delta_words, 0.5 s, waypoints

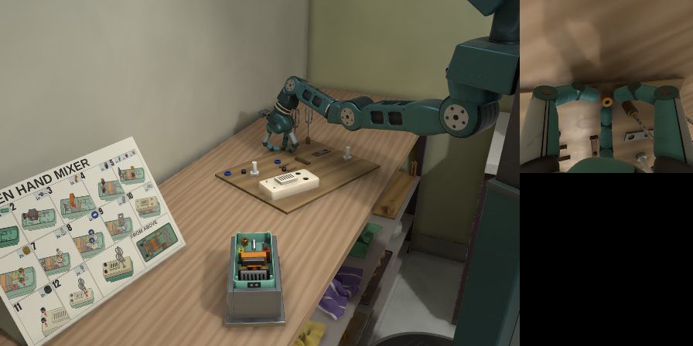R 75 691 1567, 12 97 19, 96 -16 21, 26, tips 0 -21 136, 18 11 136, -18 11 136. Base. Camera 702, -1 45 89, 100 1 0

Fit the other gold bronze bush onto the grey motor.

R right 0 close 15t500507500i493496500m507496500 B500500500
